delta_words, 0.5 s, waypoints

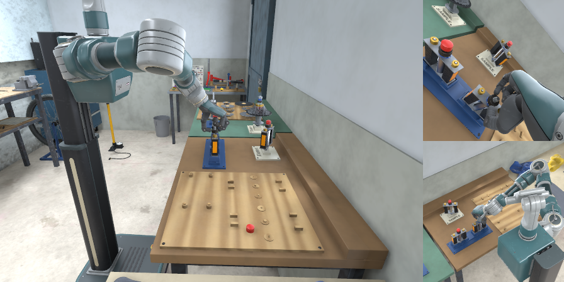R 15 326 875, 0 100 -1, 98 0 21, 16, tips 17 26 107, 17 67 108, 7 45 63, -10 43 56, -22 41 51. Base. Camera 440, 0 38 92, 100 -1 0

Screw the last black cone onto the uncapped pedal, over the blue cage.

R right 1 up 1 away 2 ccw 46 close 1t500500499i499501500m500498510r500496507l501498507 B500500500
